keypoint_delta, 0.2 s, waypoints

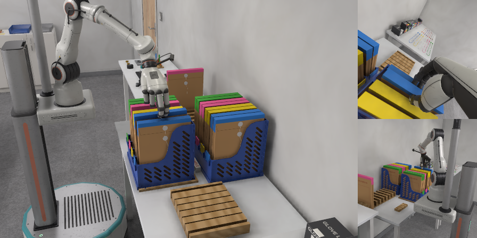R -76 608 1388, 4 100 1, 28 0 -96, 24, tips 22 42 177, 34 88 178, 9 88 178, -15 61 80, -31 59 73. Base. Camera 958, 0 42 91, 100 0 0

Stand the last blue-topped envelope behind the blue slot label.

R500500500503500487495500513t500511497i499496499m499494498r500500500l501500500 B500500500
